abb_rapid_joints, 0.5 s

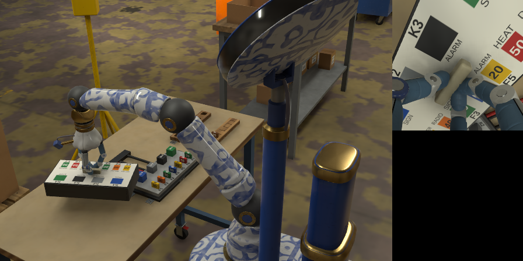R joints -14 32 -11 66 6 82 68, 590 70 140, 0 0 -100, 43 -90 0, 6, tips 0 -18 145, 2 5 145, -7 5 143. Torso joints 422. Base. Camera -385 1003 1023, 45 -74 -50, -86 -51 -3
MoveAbsJ [-13.8,32.0,-10.7,66.1,5.9,82.1,68.3], vmax, fine, tool0;
g_MoveTo 5.5;
Set_thumb [0.0,-17.8,144.8];
Set_index [2.4,5.4,144.5];
Set_middle [-6.7,5.4,143.1];
Set_torso [421.8];
Set_base [0.0,0.0,0.0];

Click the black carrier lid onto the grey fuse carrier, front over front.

MoveAbsJ [-13.7,27.9,-15.5,73.2,7.5,79.9,84.3], vmax, fine, tool0;
g_MoveTo 48.4;
Set_thumb [0.0,19.8,115.6];
Set_index [-35.5,-20.5,92.3];
Set_middle [31.1,-18.2,96.7];
Set_base [-0.1,-0.2,0.0];
